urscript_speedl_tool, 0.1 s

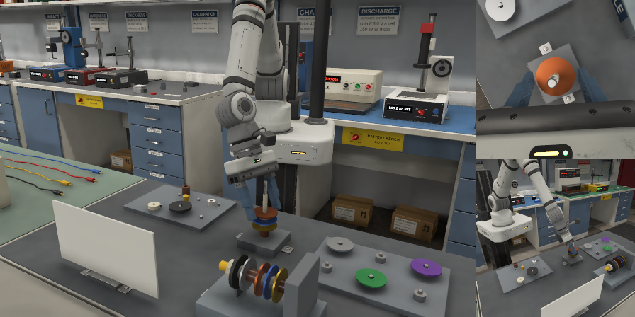R 55 383 776, 27 91 -32, -77 1 -63, 64. Base. Camera 466, 0 32 95, 100 0 0

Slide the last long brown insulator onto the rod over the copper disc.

speedl(in_tool([-0.077, -0.005, -0.118, 0.00, 0.00, 0.00]), a=5)
rq_move(108)
set_base([0.000, 0.000, 0.00])
